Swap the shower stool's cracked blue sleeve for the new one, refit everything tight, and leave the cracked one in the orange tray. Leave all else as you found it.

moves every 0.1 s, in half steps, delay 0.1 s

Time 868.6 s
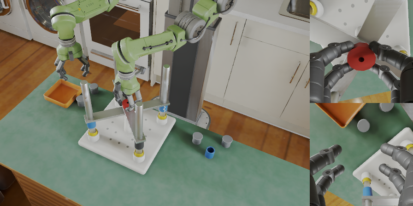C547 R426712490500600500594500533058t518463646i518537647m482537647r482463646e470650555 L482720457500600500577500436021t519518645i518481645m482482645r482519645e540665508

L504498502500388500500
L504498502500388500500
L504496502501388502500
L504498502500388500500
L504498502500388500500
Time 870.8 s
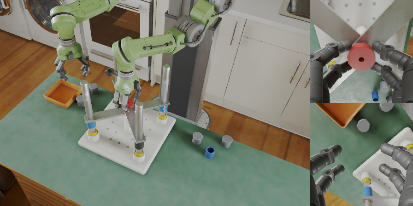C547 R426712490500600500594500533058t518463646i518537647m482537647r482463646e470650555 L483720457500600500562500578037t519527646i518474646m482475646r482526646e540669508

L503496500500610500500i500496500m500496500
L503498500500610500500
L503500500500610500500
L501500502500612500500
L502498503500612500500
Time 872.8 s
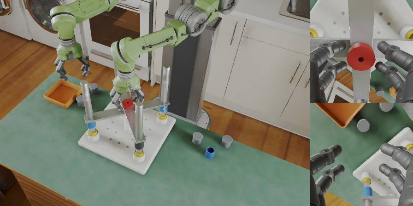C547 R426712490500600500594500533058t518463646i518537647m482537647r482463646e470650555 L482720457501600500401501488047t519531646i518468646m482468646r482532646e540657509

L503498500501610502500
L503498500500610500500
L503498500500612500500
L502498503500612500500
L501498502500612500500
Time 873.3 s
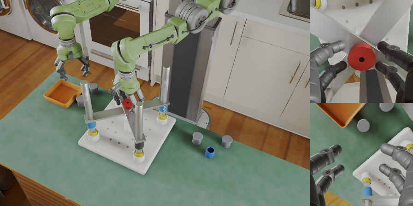C547 R426712490500600500594500533058t518463646i518537647m482537647r482463646e470650555 L483720457501600500428501569047t519531646i518468646m482468646r482532646e540654509

L504498502500588500500e499482498
L503498500501544502500
L503498500501512502500
hold
hold
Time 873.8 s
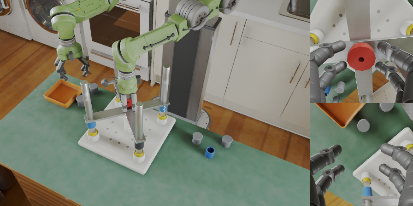C547 R426712490500600500594500533058t518463646i518537647m482537647r482463646e470650555 L482720457500600500479500598047t519531646i518468646m482468646r482532646e541651508

L504500502500498500500t499495500i500505500m500505500r500495500
L502500503500494500500t499490500i500511500m500511500r500489500
L502500503500480500500t500489500i500511500m500511500r500488500
L503500500500462500500t500500501i500502500m500501500r500498500
L503500500500432500500t500495499i500508498m500508498r500492498
L503498500500404500500t500497500i500504500m500504500r500496500
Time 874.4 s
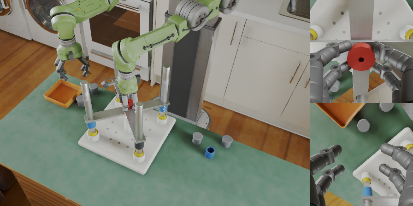C547 R426712490500600500594500533058t518463646i518537647m482537647r482463646e470650555 L483720457500600500466500594028t519522646i518478646m482477646r482522646e541652508

L501498502500392500500t500496499i500505499m500505499r500494499
L501498502499388498500t500492497i500512496m500510497r500488496
L503498500499388498500t500487495i500519492m500518493r500481492
L503498500498388501500i500519493
L503496500498388501500t500489496
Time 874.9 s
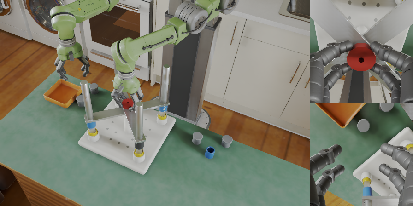C547 R426712490500600500594500533058t518463646i518537647m482537647r482463646e470650555 L483720457501600500405501530024t519520646i518479646m482480646r482520646e540656508

L503496500500388500500
L503496500500388500500
L503496500500388500500
L503496500500388500500
L503496500500388500500
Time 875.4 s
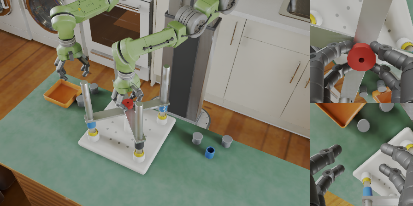C547 R426712490500600500594500533058t518463646i518537647m482537647r482463646e470650555 L483720457500600500422501437024t519519646i518480646m482481645r482520645e540660508

L503496500500388500500
L503496500500388500500e498504497
L504496502499390498500
L504496502499390498500
L504496502500388500500
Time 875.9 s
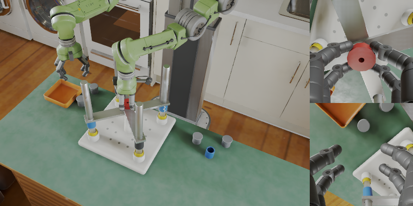C547 R426712490500600500594500533058t518463646i518537647m482537647r482463646e470650555 L482720457500600500509500400024t519519646i518480646m482481645r482519645e540662508

L504496502500388500500
L504496502500388500500
L504496502498388501500
L504496502498388501500
L504496502500388500500
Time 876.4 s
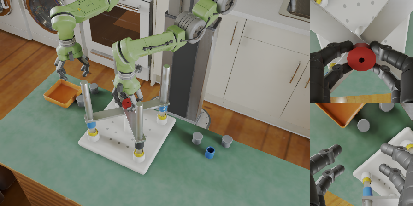C547 R426712490500600500594500533058t518463646i518537647m482537647r482463646e470650555 L482720457500600500588500453024t519519646i518480646m482481645r482519645e540666508

L504496502500388500500
L504496502500388500500
L504496502500388500500
L504496502500388500500
L504496502500388500500
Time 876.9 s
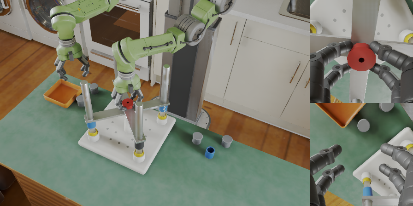C547 R426712490500600500594500533058t518463646i518537647m482537647r482463646e470650555 L483720457500600500583500556024t519519646i518480646m482481645r482519645e540669508

L502496503500396500500
L502496503498432501500
L502496503498472501500
Lt499492497i501516494m501512495r501486495
Lt499494498i501513496m501509497r501489497
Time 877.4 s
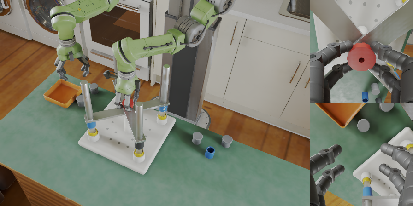C547 R426712490500600500594500533058t518463646i518537647m482537647r482463646e470650555 L483720457500600499536501593024t519519646i518480646m482481645r482519645e540670508

Li501513496m501509497r501489497
Li501513496m501509497r501489497
Lt500497499i500507498m500505498r500494498
L502496503502502499500t500499500i500501500m500501500r500499500
L502496503502504499500t500501500i500499500m500499500r500501500
L502498503500506500500t500502500i500499500m500499500r500502500
L501498502500514500500t500503500i500499500m500498500
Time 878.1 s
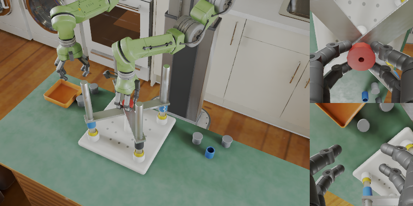C547 R427712490500600500594500533058t518463646i518537647m482537647r482463646e470650555 L483720457500600500538500592027t519521646i518477646m482479646r482521646e540669508

L501498502500528500500t500503500i500498500m500498500r500503500
L501498502500552500500t500508500i500491500m500490500r500510500
L504500502500582500500t500508500i500492500r500511500
L504500502500604500500r500507500
L503498500500610500500t499503500i500497500m500496500
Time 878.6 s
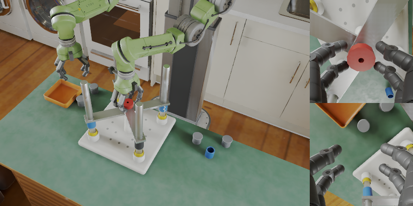C547 R426712490500600500594500533058t518463646i518537647m482537647r482463646e470650555 L483720457500600500575500566044t519530646i518470647m482471646r482531646e540669508

L503498500500612500500e499482498
L504498502500610500500m500499501
L504498502500610500500
L501498502500612500500
L503498500500612500500
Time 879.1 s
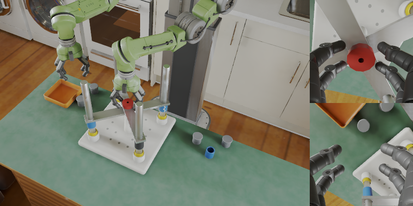C547 R426712490500600500594500533058t518463646i518537647m482537647r482463646e470650555 L483720457500600500597500474047t518531646i518468647m482468647r482532646e540666508

L503498500500610500500
L504498502500610500500
L501498502500612500500
L502498503500612500500
L504498502500610500500
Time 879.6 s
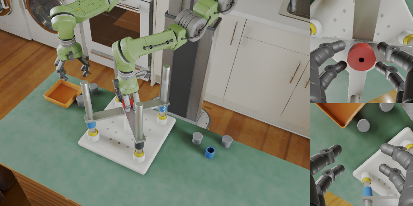C547 R426712490500600500594500533058t518463646i518537647m482537647r482463646e470650555 L482720457500600500531500405047t518531646i518468647m482468647r482532646e540664509

L503498500500612500500
L503500500500612500500
L501498502500612500500
L503498500500612500500
L501498502500610500500
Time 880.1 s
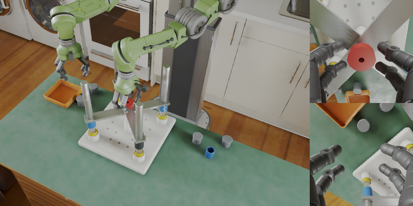C547 R426712490500600500594500533058t518463646i518537647m482537647r482463646e470650555 L482720457500600500438500422047t518531646i518468647m482468647r482532646e541661509

L504500502500610500500e500480500
L504498502498612501500
L504498502500612500500
L501498502500610500500
L501498502500610500500
